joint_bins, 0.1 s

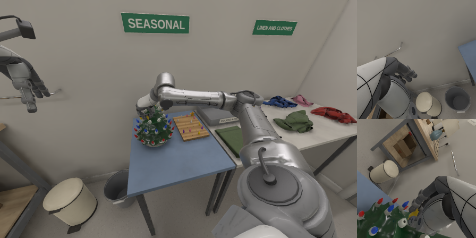R joints 62 72 -49 121 68 -62 0, 664 -257 244, 36 -23 -90, 52 85 -1, 3, tips 17 41 134, 26 63 136, 7 59 134, -11 46 61. L joints 105 51 -59 86 -101 96 -124, 629 73 443, 0 0 -100, -100 0 0, 104, tips 9 10 133, 25 -112 135, 6 -113 135, -11 -113 131. Torso joints 668. Base. Head -37 33. Camera 128 -55 586, 66 -51 -55, -61 -80 0

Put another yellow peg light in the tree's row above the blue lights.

128 128 128 128 127 129 128 0 128 126 128 128 128 128 128 128 128 128 128 128 128 128 128 128 128 128 128 255 128 128 128 128 128 128 128 128 128 128 128 128 128 128 128 128 128 128
